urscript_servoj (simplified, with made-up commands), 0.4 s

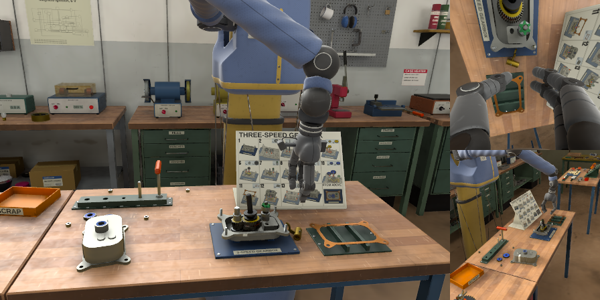R joints 100 9 -127 84 -58 22 -14, 776 8 152, -18 -1 -98, -98 1 18, 38, tips 0 -37 177, 15 23 178, -15 22 178. Torso joints 920. Base. Camera 1659 -273 552, -95 6 -31, 6 100 2
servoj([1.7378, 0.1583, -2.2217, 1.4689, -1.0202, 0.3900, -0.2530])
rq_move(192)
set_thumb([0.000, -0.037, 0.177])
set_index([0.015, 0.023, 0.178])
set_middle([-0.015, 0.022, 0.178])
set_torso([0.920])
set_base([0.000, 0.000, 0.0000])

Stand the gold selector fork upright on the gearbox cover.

servoj([1.6935, 0.0613, -2.2315, 1.3643, -1.1274, 0.3679, -0.9081])
rq_move(229)
set_thumb([0.000, -0.021, 0.177])
set_index([0.015, 0.016, 0.178])
set_middle([-0.015, 0.017, 0.178])
set_torso([0.918])
set_base([0.000, 0.000, -0.0001])
